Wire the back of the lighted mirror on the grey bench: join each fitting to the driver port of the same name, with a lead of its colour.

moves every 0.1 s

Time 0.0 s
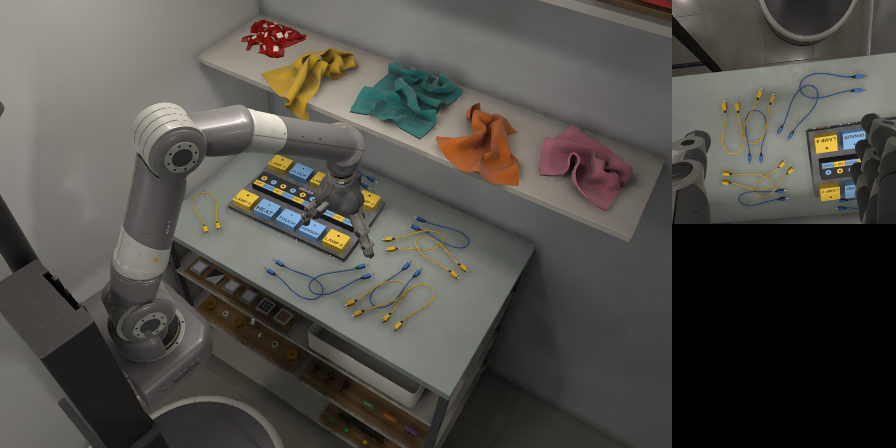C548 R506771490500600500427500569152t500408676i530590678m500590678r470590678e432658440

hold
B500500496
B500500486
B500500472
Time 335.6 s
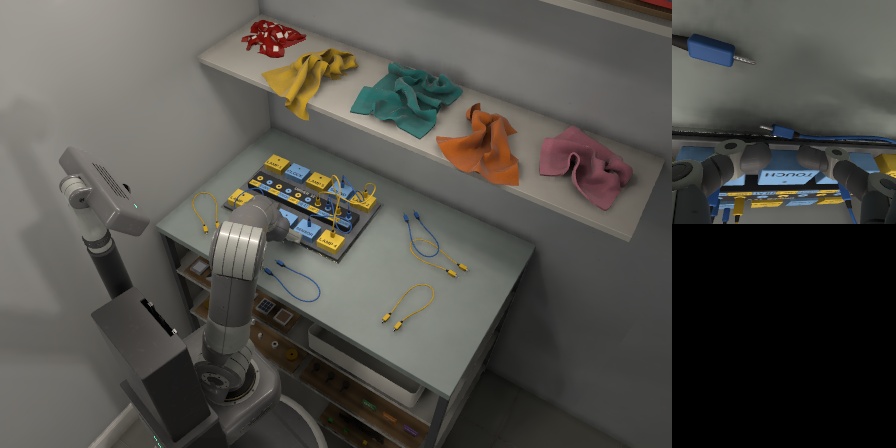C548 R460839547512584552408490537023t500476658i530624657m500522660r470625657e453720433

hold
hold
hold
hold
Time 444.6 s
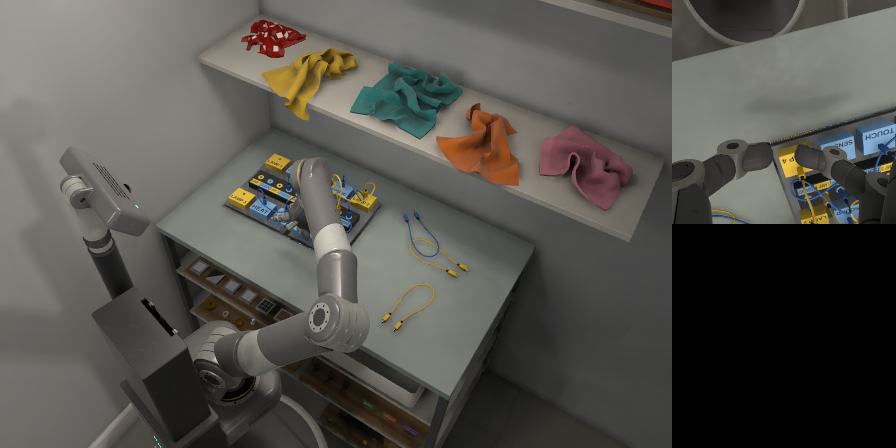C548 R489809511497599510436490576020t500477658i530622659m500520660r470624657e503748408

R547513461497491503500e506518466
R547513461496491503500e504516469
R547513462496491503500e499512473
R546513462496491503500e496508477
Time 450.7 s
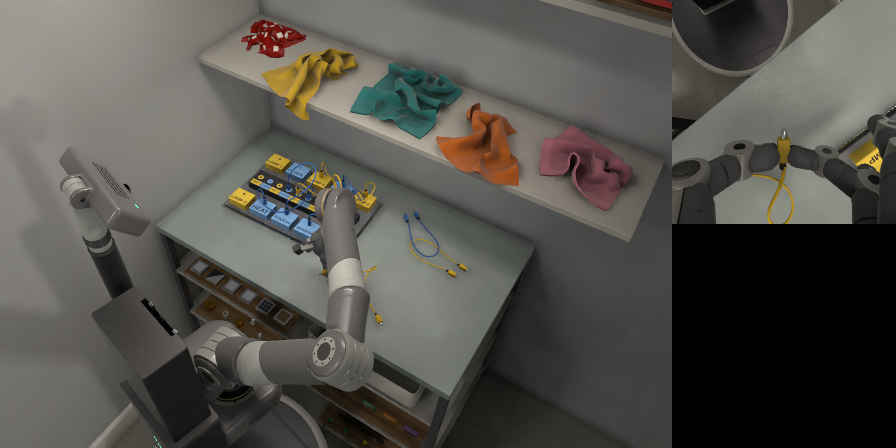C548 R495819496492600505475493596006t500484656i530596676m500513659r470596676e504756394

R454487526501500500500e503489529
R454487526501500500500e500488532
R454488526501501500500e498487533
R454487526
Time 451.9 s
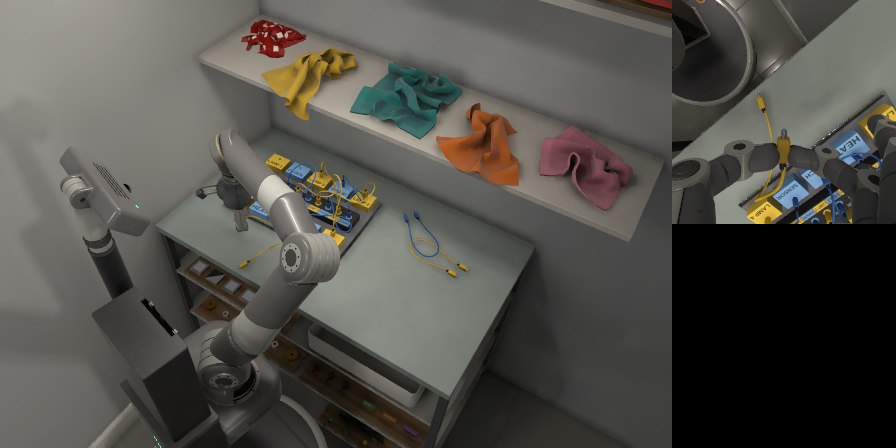C548 R433802531497600507477493597006t500484656i530596676m500513659r470596676e487734441

R455488526501501500500
R461490525502500499500
R467492524502499497500
R477496525503499494500
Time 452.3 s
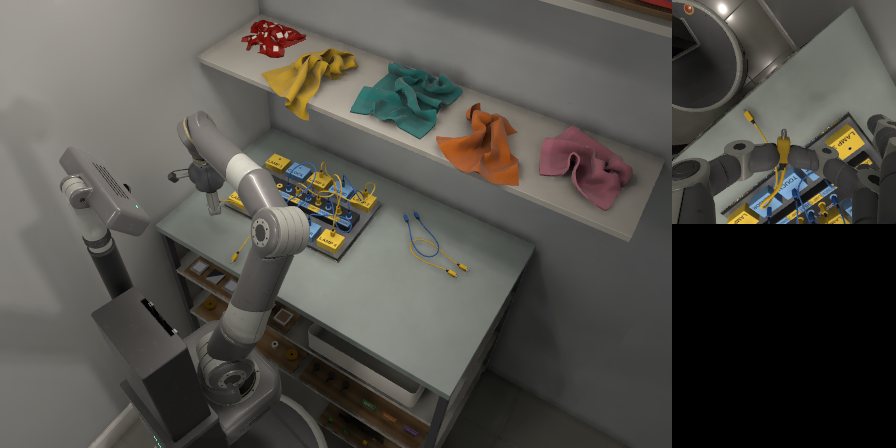C548 R417798540499600507477492597006t500484656i530596676m500513659r470596676e471729455

R489502528504498490500
R499506531505496487500e478502525
R509511536507495482500e487509532
R517517542509494477500e485511533
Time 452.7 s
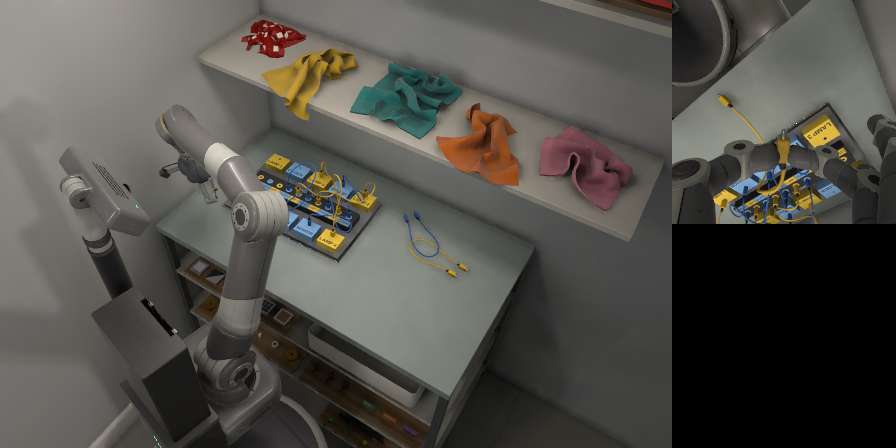C548 R415801555520597514471492595006t500484656i530596676m500513659r470596676e461731467

R520521545511493474500e478509528
R521521545512492473500e476509525
R522523543512493475500e476509522
R522527541512494477500e479511523
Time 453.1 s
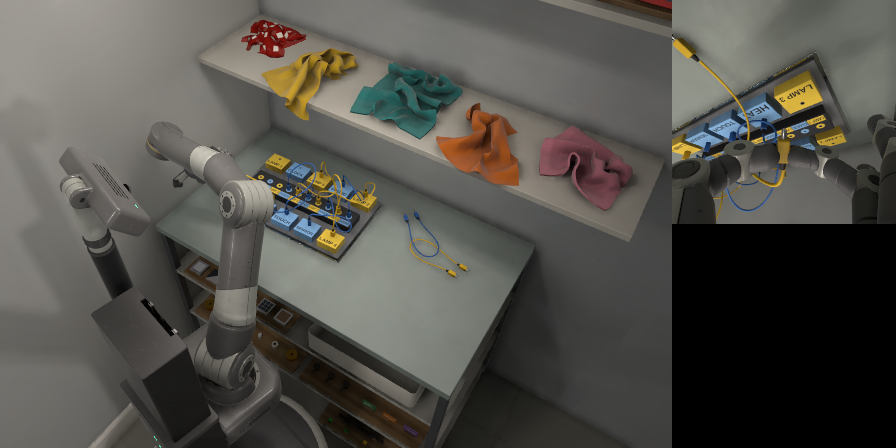C548 R425810575552580531459492591006t500484656i530596676m500513659r470596676e451735479

R519532534511494480500e486515525
R517537526509496484500e492518525
R514532518507497489500
R510523511504498494500
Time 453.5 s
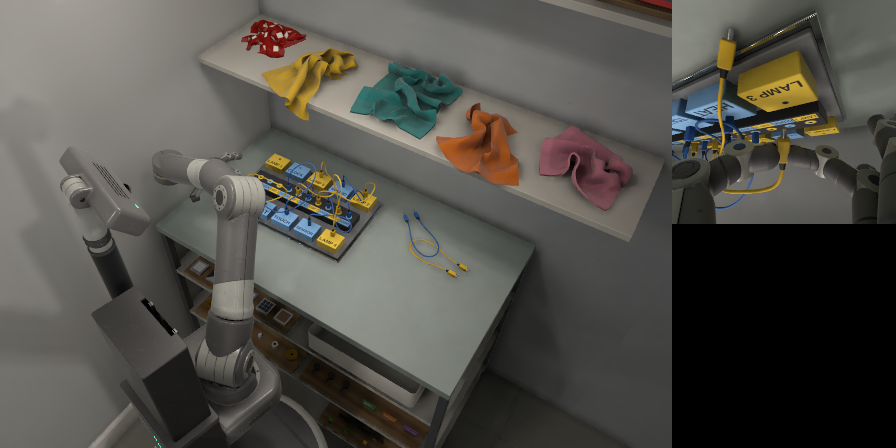C548 R432823587567561543452491587006t500484657i530596676m500513659r470596676e446742490

R506512504502499497500
hold
hold
hold
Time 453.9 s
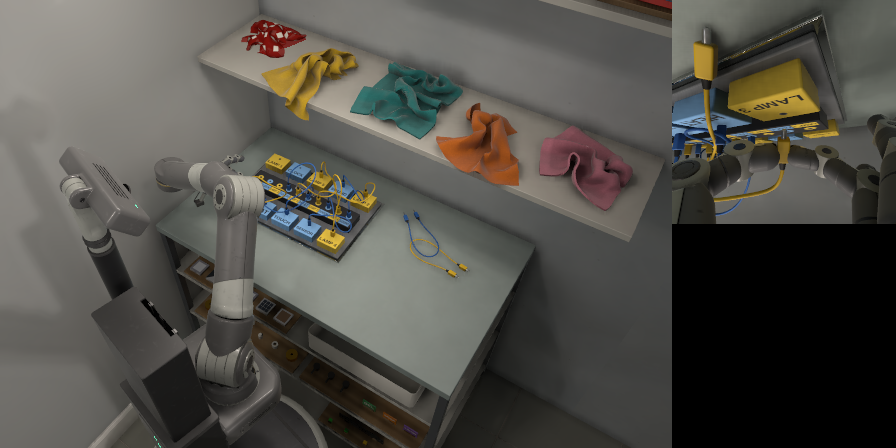C548 R433826588568558545451491587006t500484657i530596676m500513659r470596676e446743491

R501501500
hold
hold
R501500500
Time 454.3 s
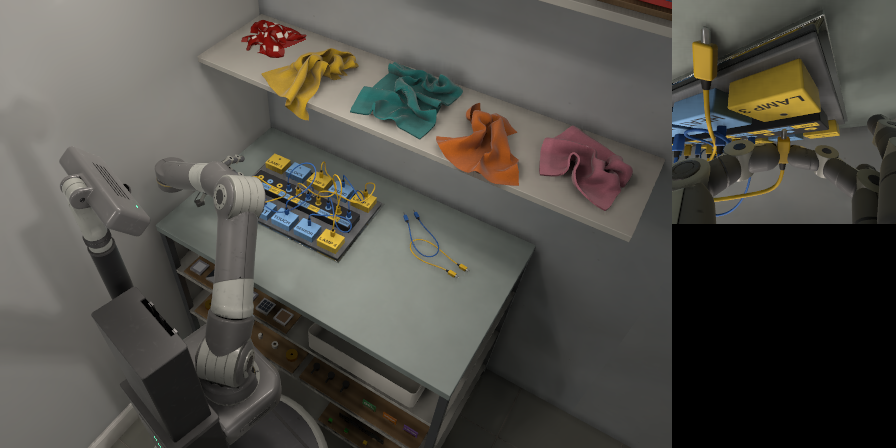C548 R434827588568558545451491587006t500484657i530596676m500513659r470596676e446743491

hold
hold
R500503500499500500500
R500506500
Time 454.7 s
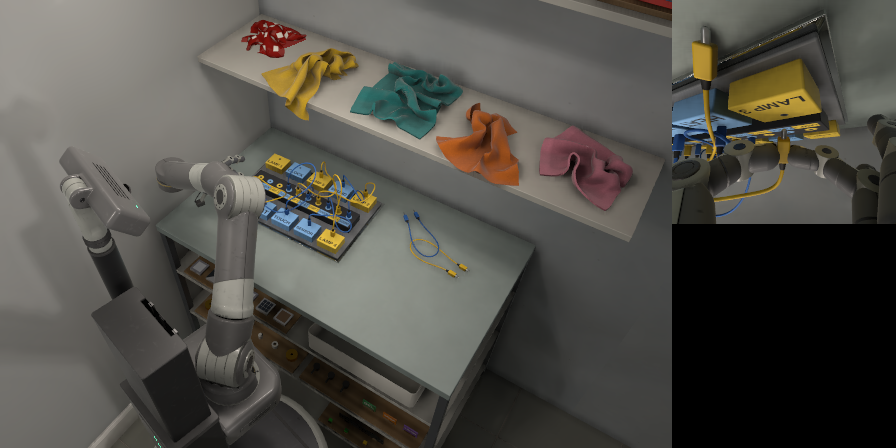C548 R434827588568559544451492587006t500484657i530596676m500513659r470596676e446744492

R500508500499500499500
R499507500
R499504500
R500501500
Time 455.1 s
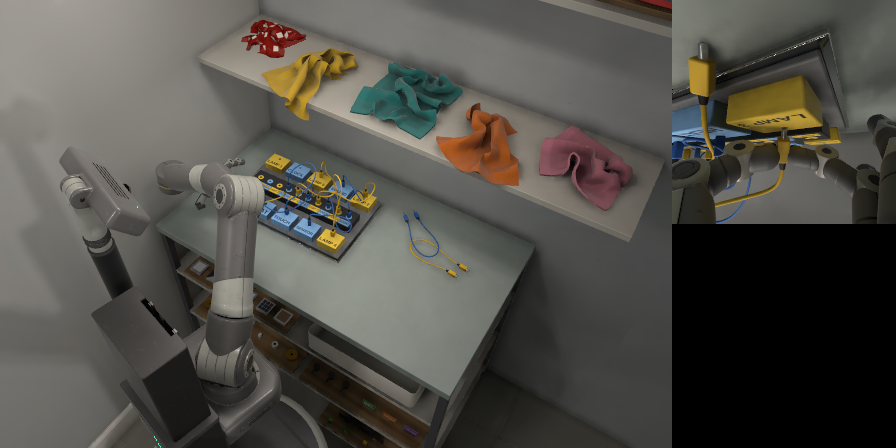C548 R434830589568558544451493587006t500484657i530596676m500513659r470596676e446745493

hold
hold
hold
hold
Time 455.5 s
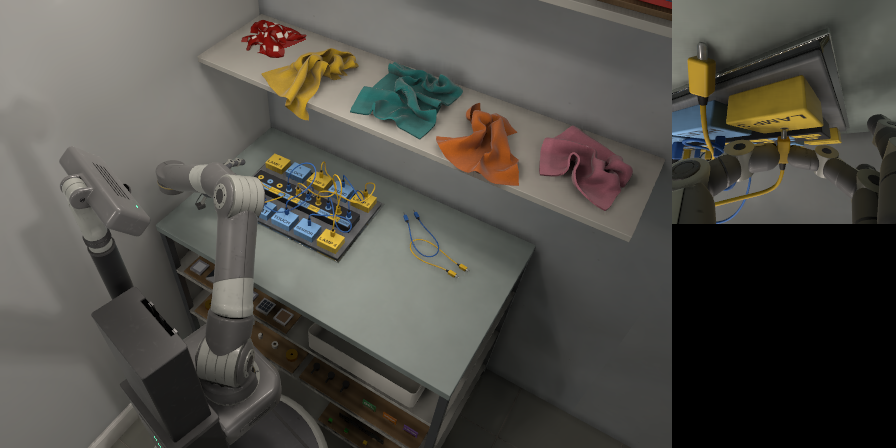C548 R434830589568558544451493587006t500484657i530596676m500513659r470596676e446745493

R499499500
hold
hold
hold
R500500499t500509495i500499500m500483490r500498501
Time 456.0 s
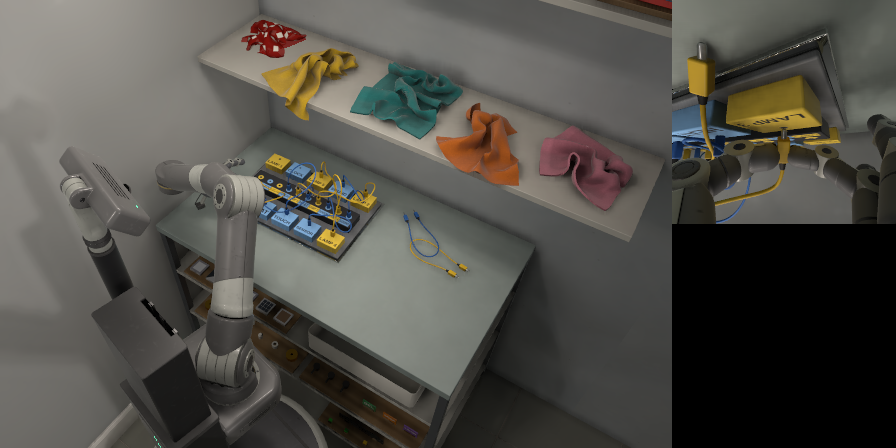C548 R433830589568558544451493587006t500484657i530596676m500513659r470596676e446745493

R500501499t500507497m500486493
R500502499499500500500t500506497i500499500m500488494
R499502500t500505498m500489495
R498501499m500490495
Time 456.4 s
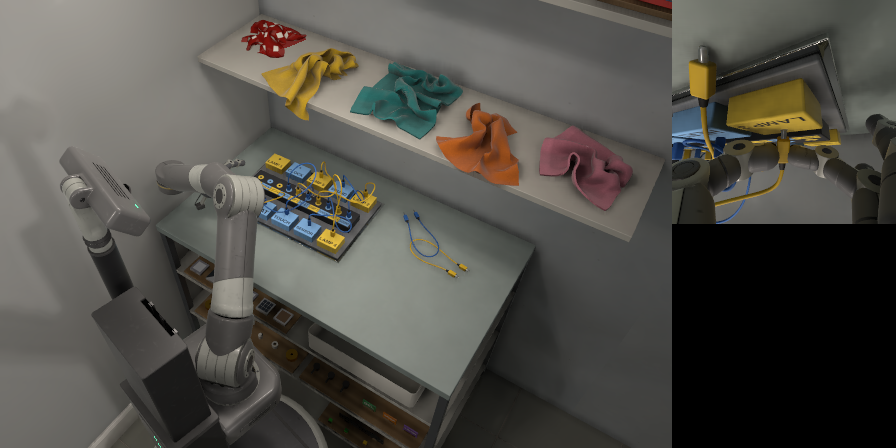C548 R433831589568559543451493587007t500483657i530594676m500513660r470594677e445745494

R496500498t500504498m500491495
R495500497498500501500
R495500497497499503500t500504498m500492495
R497499498496499506500m500492496
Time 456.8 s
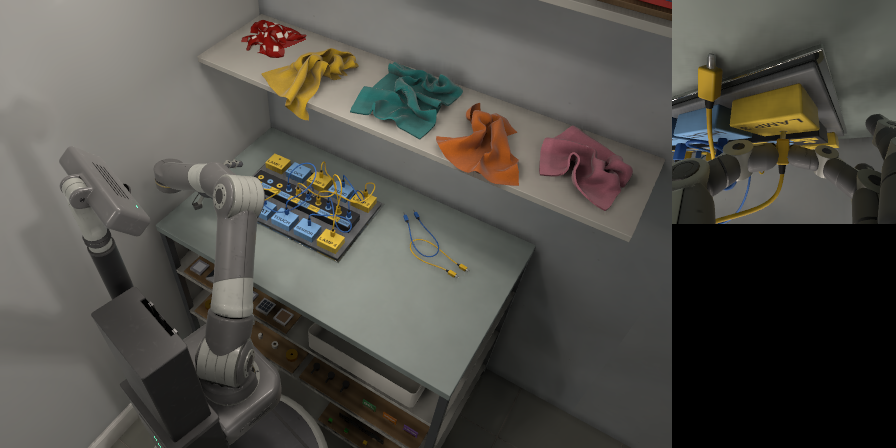C548 R431831587566562542450495587007t500483657i530594676m500513660r470594677e446745493

R497499498494500509500
R498499499492500511500m500493496e518501499
R500499500492499512500
R502499501495499508500
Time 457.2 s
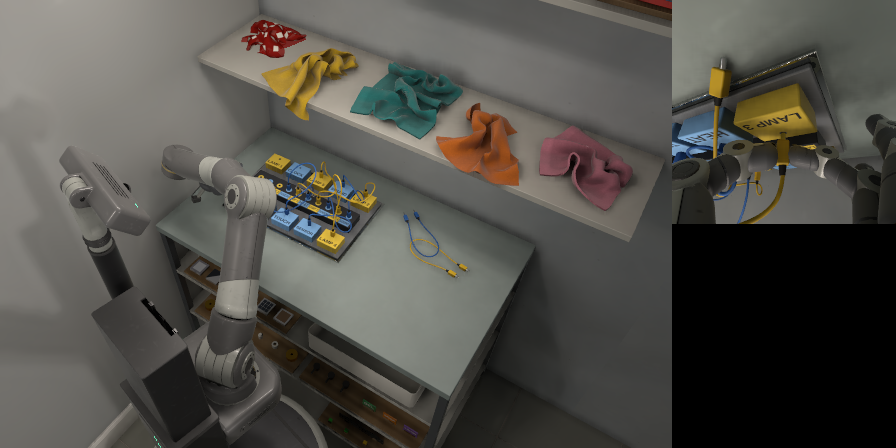C548 R431830587555576535450496587007t500483657i530594676m500513660r470594677e452745492

hold
R499500500
hold
hold
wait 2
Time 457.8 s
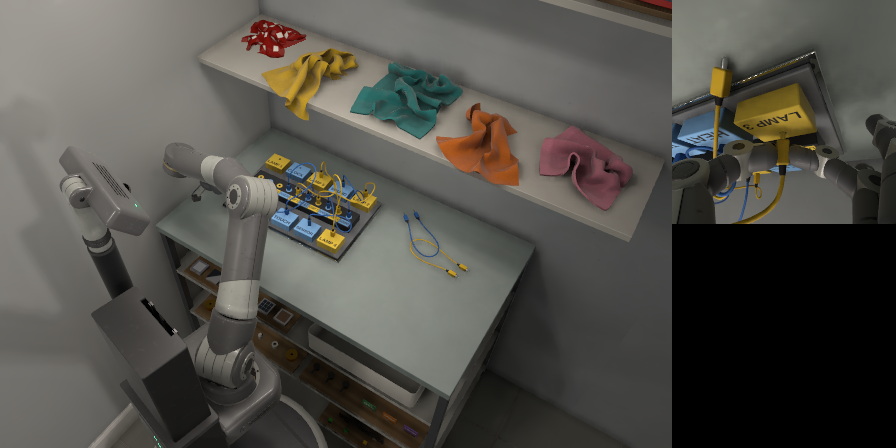C548 R430830587554577535450496587007t500483657i530594676m500513660r470594677e453745492

R501500500503500496500
R501499501505501492500
hold
R501499500501500498500
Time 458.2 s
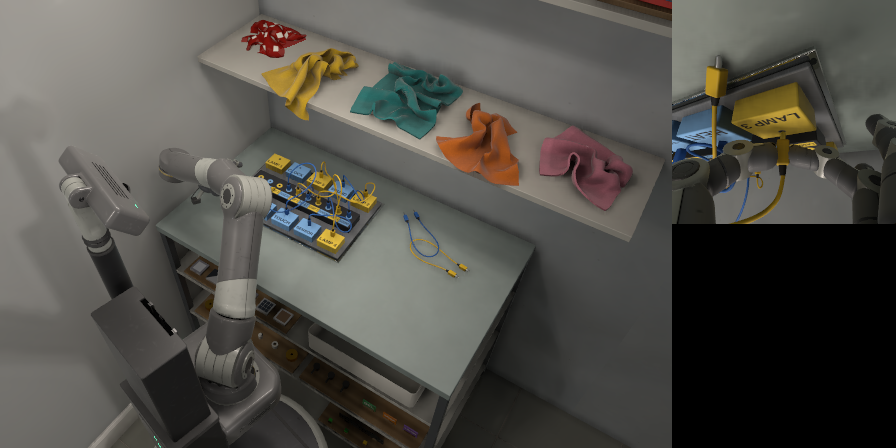C548 R431830588560571537451496587007t500483657i530594676m500513660r470594677e450745493

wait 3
R500500500
hold
Rt500505498i500502499m500491495r500502499
Rt500510495i500505498m500484491r500505498
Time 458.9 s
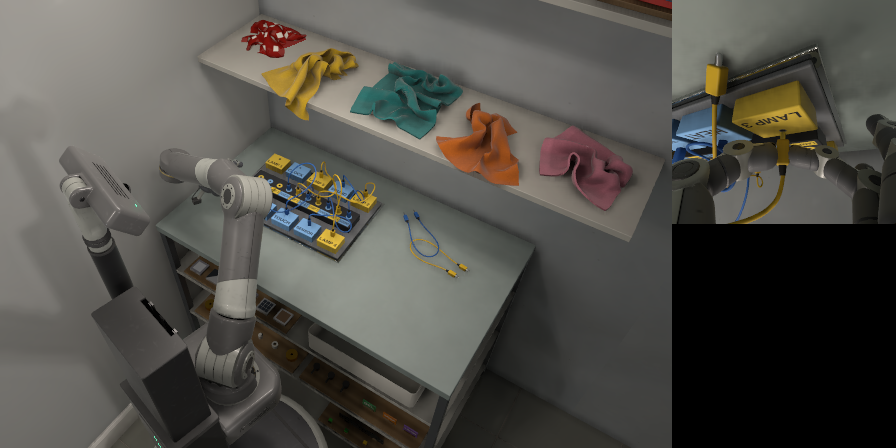C548 R431830588560571538450496587007t500483657i530595676m500513659r470595676e450745492

R499500500t500514492i500504498m500478486r500504498
Ri500501500m500478486r500501499
Rt500514492i500498501m500477486r500498501
R500501499i500497501
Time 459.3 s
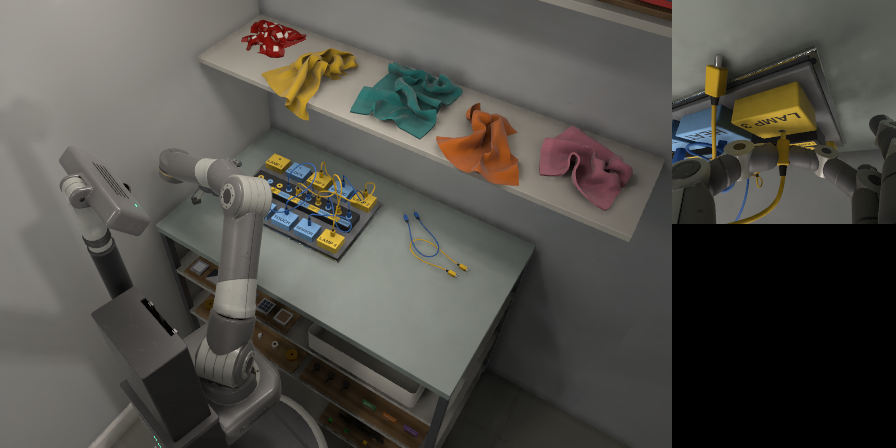C548 R431830588560571538450496587006t500484657i530597675m500513659r470597675e450745493

R500503499r500498501
R500504500
R500504501
R500504500
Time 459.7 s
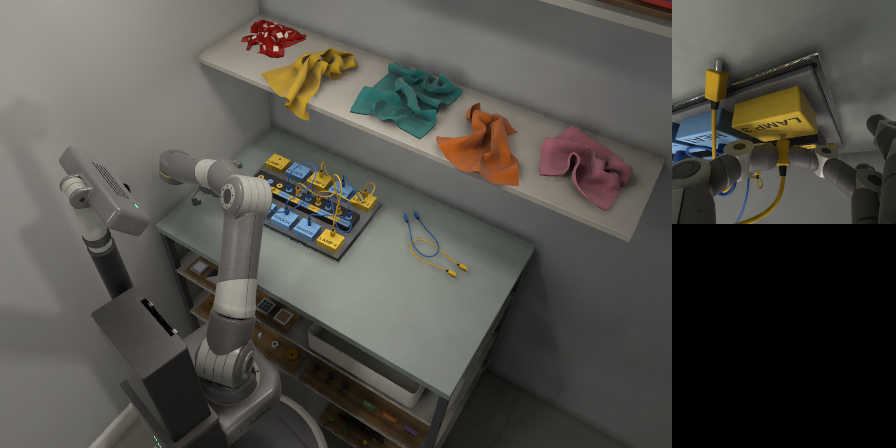C548 R431831587560571538450496587006t500483657i530595676m500513659r470595676e450745493

R500504500
hold
R500504501
hold
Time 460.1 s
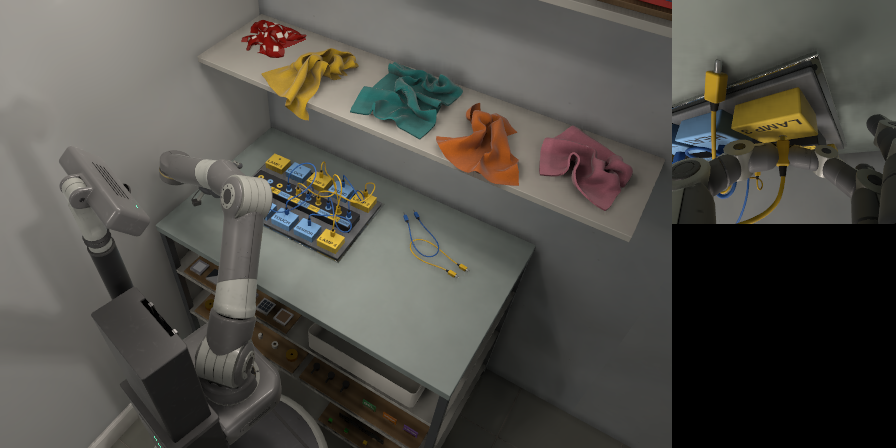C548 R430832587560571538450496587006t500483657i530595676m500513659r470595676e450745493

hold
R500501500t500511495m500482490
R500499500t500504498m500493497
Rt500499500m500501500
R500499500500500501500t500498500m500502500
R501498500496500507500t500497499m500502499
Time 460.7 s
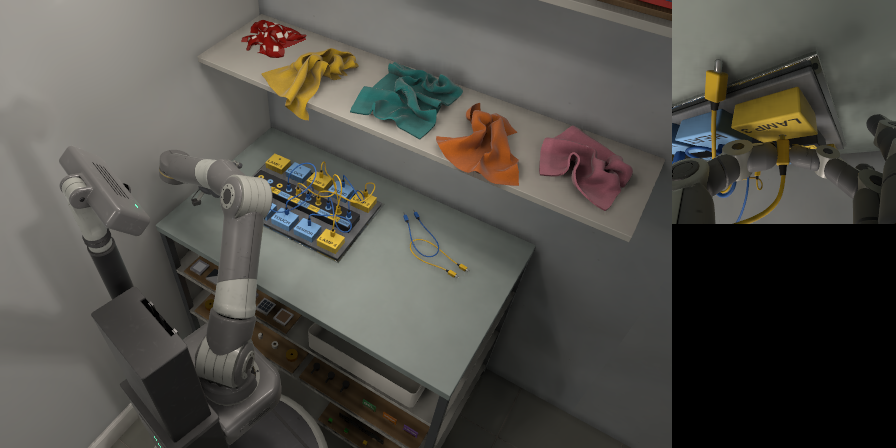C548 R430831587559571538450495587010t500482657i530595676m500515660r470595676e450745493

R502495500493500513500
R502492501490499519500e530504495
R501491501488499523500e535509497
R502492501489499522500t500501500i500505498m500501500r500505497
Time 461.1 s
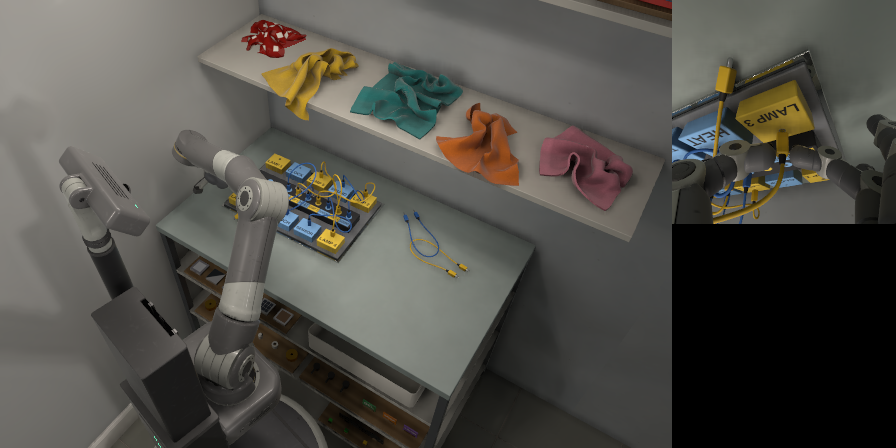C548 R430829587542586529451495587012t500480657i530595676m500515659r470595676e461747491

R501493501491499517500t500501501i500514492r500515492
R500496500495499510500i500520489m500502501r500520488
Rt500500501i500520488r500519488
Ri500515489r500515489
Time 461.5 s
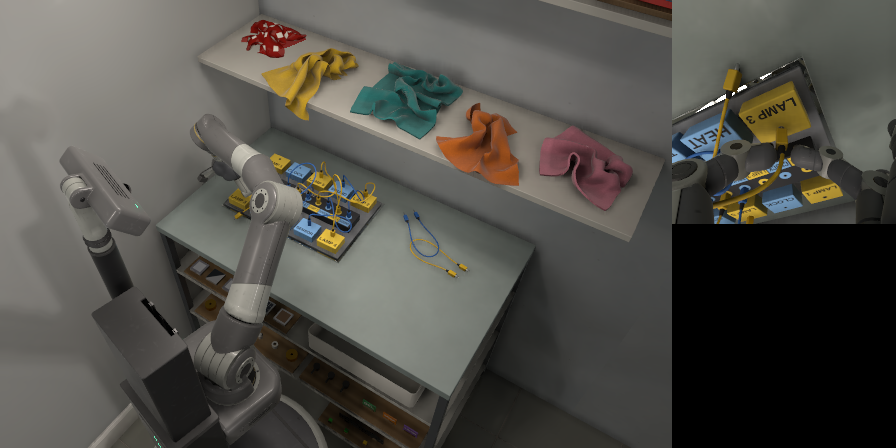C548 R430827587522595520450493587013t500480657i530615665m500517660r470614665e467749490

Ri500508493r500510493
Ri500505496r500506495
Ri500503497
Rt500505500i500506495m500495500r500502498
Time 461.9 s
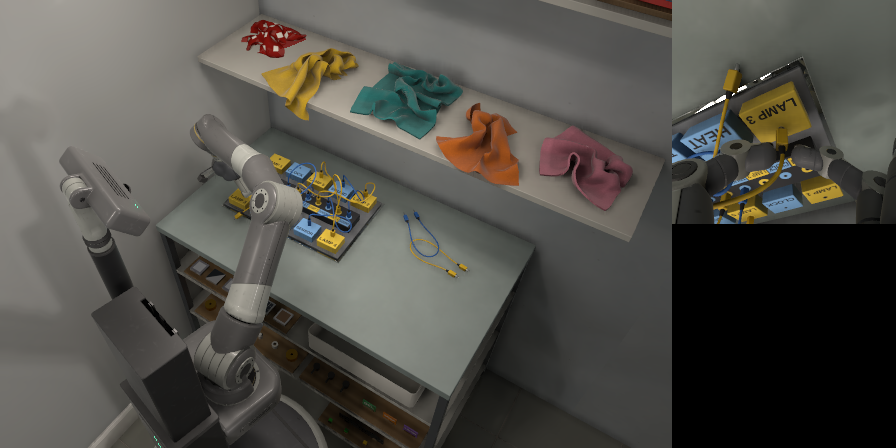C548 R430827587522595520451493587014t500480658i530619662m500517660r470624658e467749490

R501501500
R501502500m500495500
Rt500499500m500495500
Rt500499500m500499500
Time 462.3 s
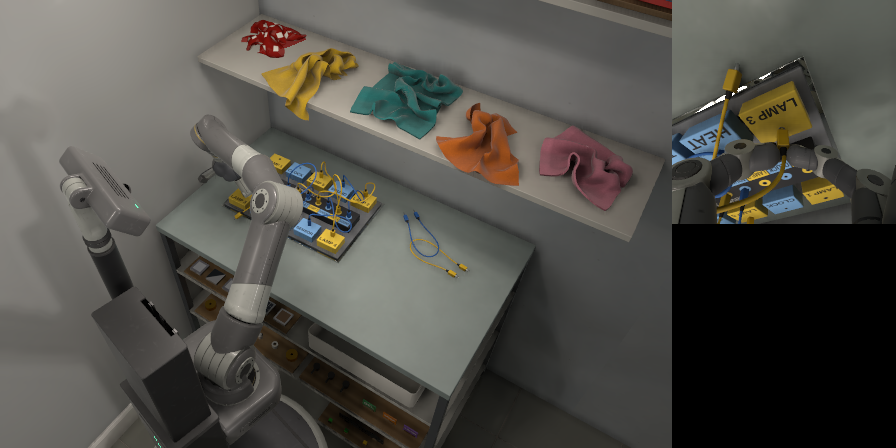C548 R430828587522595520451493587006t500483658i530624658m500512660r470625657e468749491

Rt500507496i500499501m500488493r500497503
R500500500t500511494i500496504m500484490r500493506
Ri500494505r500493506
Rt500511494i500493506r500492506
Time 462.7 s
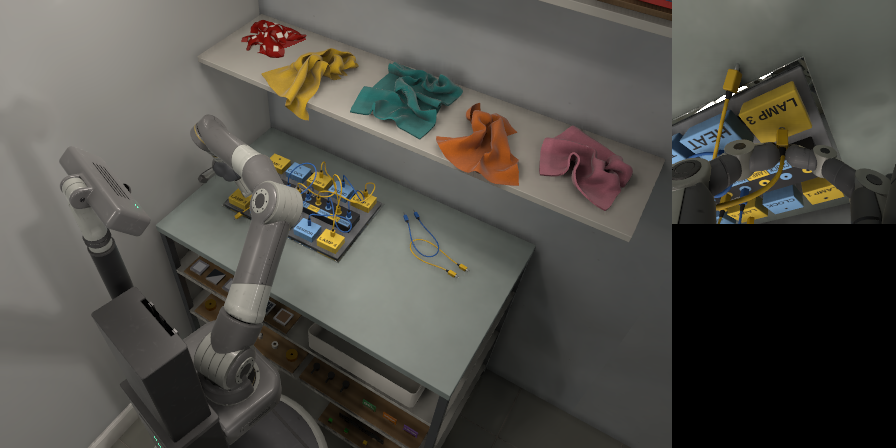C548 R430828587522595520451493587005t500483658i530620661m500512660r470619661e468749491

R500500501t500512494i500494505m500483490r500492506
R500502501t500512493i500495504m500482489r500492506
R500504501t500513493m500481488r500492505
R501507501m500480487r500494504
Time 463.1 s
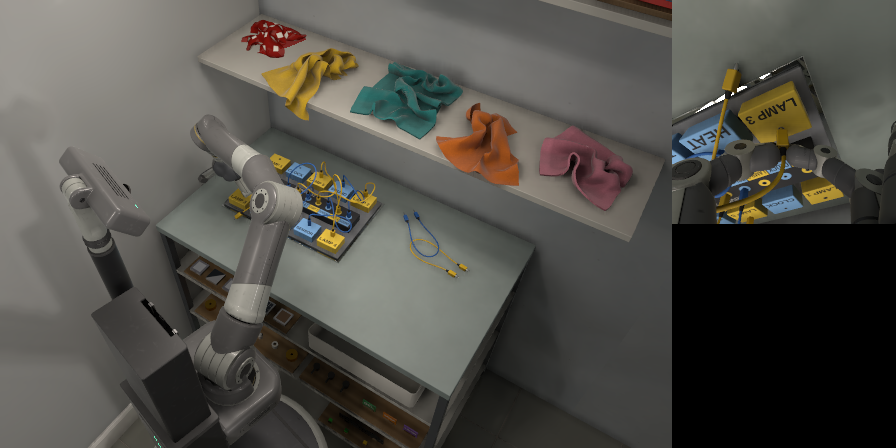C548 R430828587522595520451493587005t500484658i530614666m500512660r470609669e467749491

R501510501m500479487r500496503
R501511501t500514492m500478486r500496502
R501512501i500499501r500497501
R501512501
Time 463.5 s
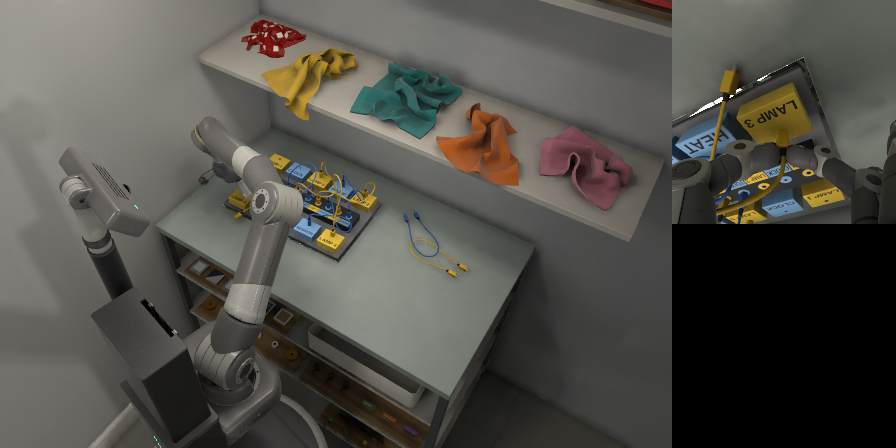C548 R430829588522595521451493587005t500484658i530614666m500512660r470604672e468750491

R502515501t500515491m500477485r500498501
R502516502
R502515502t500516491i500499500m500475485r500498502
hold
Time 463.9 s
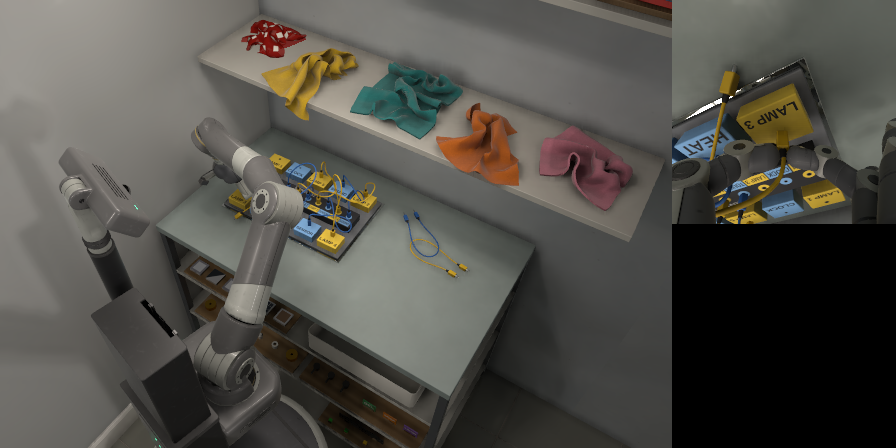C548 R430830587522595521451492587006t500483657i530609669m500512658r470603673e468750491

Rt500517491m500474485r500497501
hold
R501510501t500518491i500504497m500473484
R501503500t500518490m500472483r500499501
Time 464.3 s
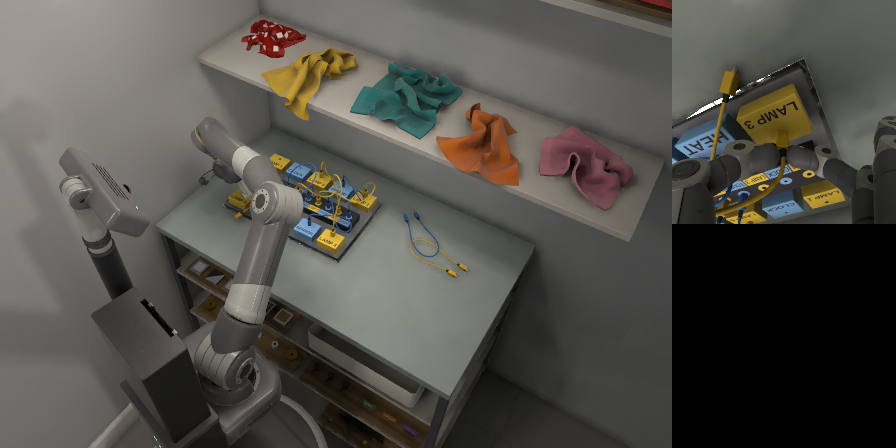C548 R430830587522595520451493587006t500484657i530605672m500512659r470599674e468750491

R500499500
Rt500519489i500504497m500471481r500498501
Rt500519487m500471479r500497501
hold
Rt500520487i500504497m500470478r500498501
R500500500t500518488i500503498m500473481r500502499
R500499500t500509494i500513491m500486490r500513493
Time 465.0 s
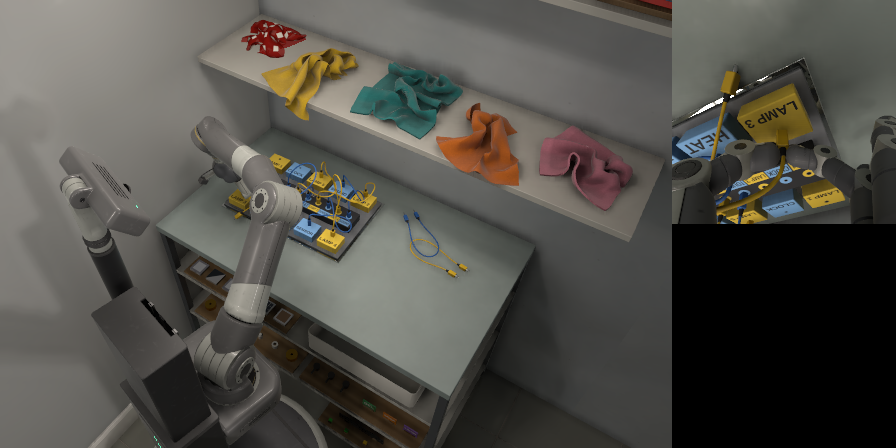C548 R430829587522595520451493587005t500484658i530602674m500512660r470596675e467749491

R498498498t500498499i500521485m500502498r500520488
R495496496501500499500t500494501i500518487m500508500r500521486e501498498
R491495491502499499500t500493500m500509500r500517487
R487496484503497500500r500510492
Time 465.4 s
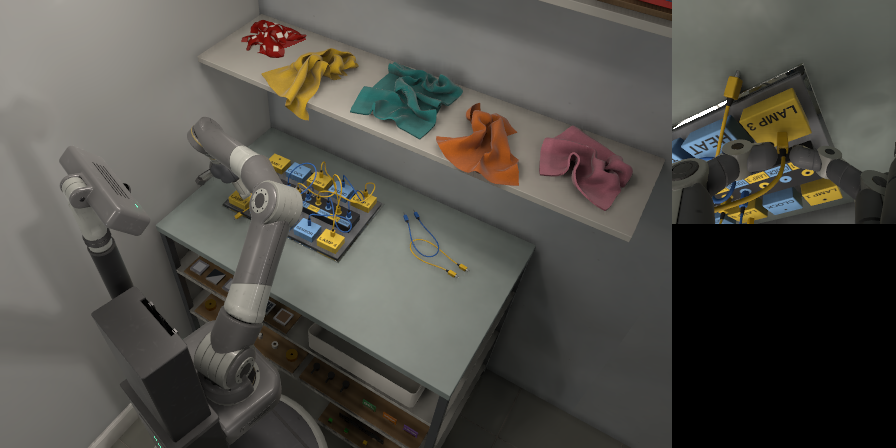C548 R428828586523595522450492586014t500480658i530620661m500518660r470619661e467748490

R487498476503494503500i500504496m500503500
R490502469502492508500t500499500r500502498
R497509469500491511500i500503497r500501499e537501475
R504517474499490512500e542510480
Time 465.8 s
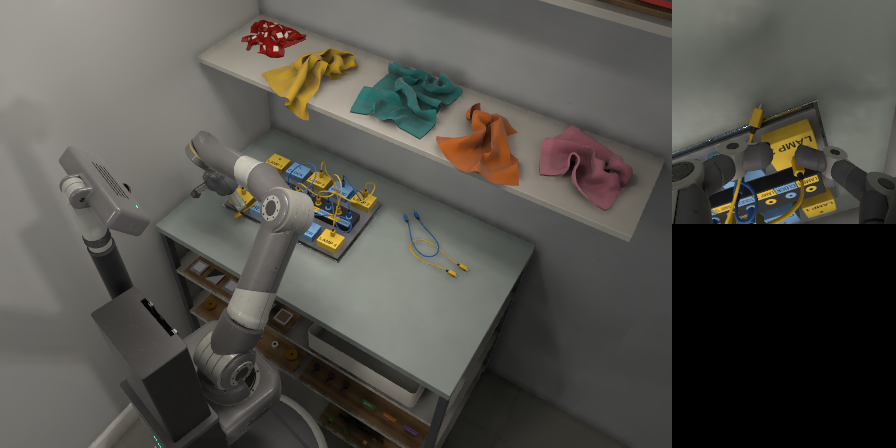C548 R423829574511596527442484580020t500477658i530624658m500520660r470624657e477745479

R507520482499492510500e538514485
R507516489499494507500
R505511495499497504500
R502505498500499502500
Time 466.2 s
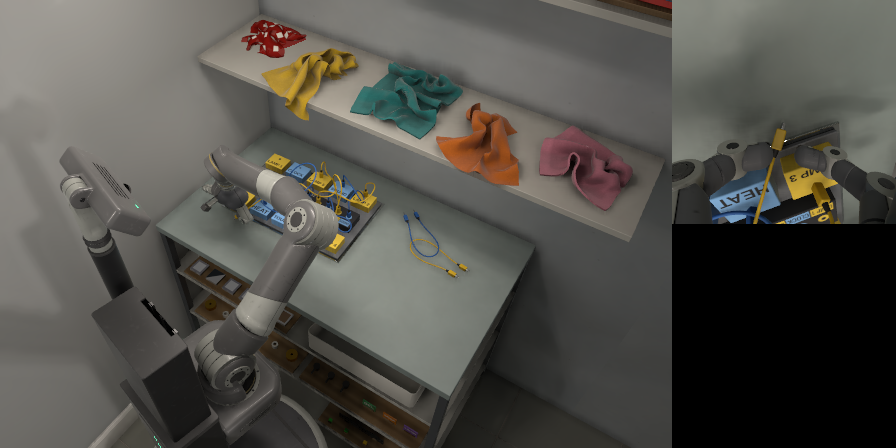C548 R426836568498596527437478574020t500477658i530624657m500520660r470624657e489750475

hold
R500500500
hold
hold
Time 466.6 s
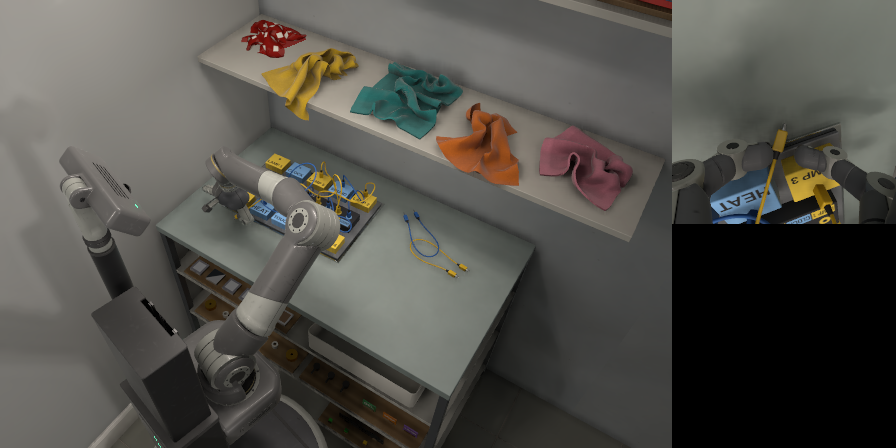C548 R426836568497596527437477574020t500477658i530624657m500520660r470624657e489750474

R501505500
R502510501501501499500
R501512502502501498500
R500511502
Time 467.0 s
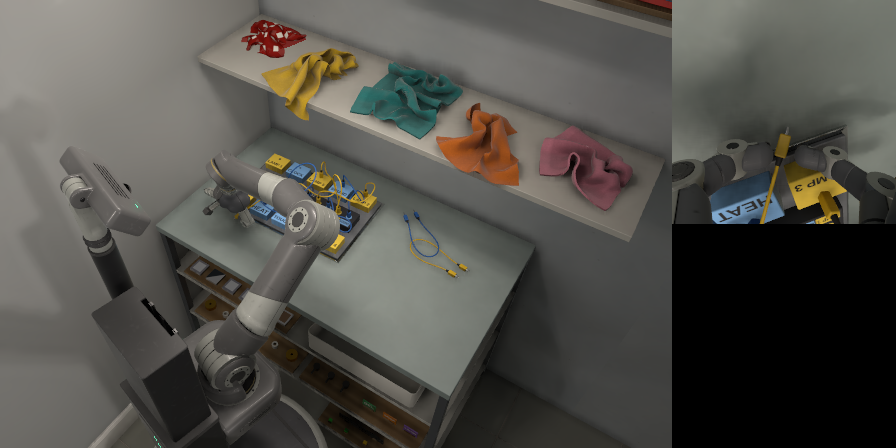C548 R426839568499596528437477574020t500477658i530624657m500520660r470624657e489750475

R501509502
R500506502
hold
R500501500
